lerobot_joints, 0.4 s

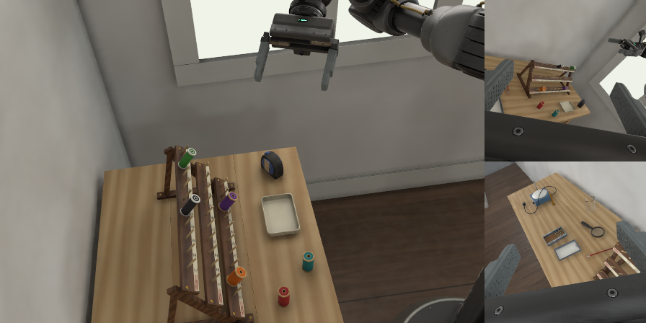R joints 123 131 -72 132 -66 30 -90, 285 -527 575, 87 34 -36, 36 -93 -1, 110. L joints 51 35 -24 109 -58 21 -88, 524 89 567, 7 -99 -7, -92 -10 37, 110. Torso joints 932. Camera 886 -126 1140, -51 -45 -73, -62 79 -6
{"right_j1.pos": 122.7, "right_j2.pos": 130.8, "right_j3.pos": -72.0, "right_j4.pos": 132.2, "right_j5.pos": -65.8, "right_j6.pos": 29.8, "right_j7.pos": -89.8, "right_grip.pos": 100, "left_j1.pos": 51.4, "left_j2.pos": 35.4, "left_j3.pos": -24.2, "left_j4.pos": 109.2, "left_j5.pos": -58.4, "left_j6.pos": 20.5, "left_j7.pos": -88.1, "left_grip.pos": 100, "t1.pos": 931.7}

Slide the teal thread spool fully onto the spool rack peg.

{"right_j1.pos": 123.7, "right_j2.pos": 130.7, "right_j3.pos": -88.2, "right_j4.pos": 136.6, "right_j5.pos": -66.1, "right_j6.pos": 7.2, "right_j7.pos": -82.7, "right_grip.pos": 94, "left_j1.pos": 51.4, "left_j2.pos": 35.4, "left_j3.pos": -24.2, "left_j4.pos": 109.0, "left_j5.pos": -58.3, "left_j6.pos": 20.6, "left_j7.pos": -88.3, "left_grip.pos": 100, "t1.pos": 932.7}
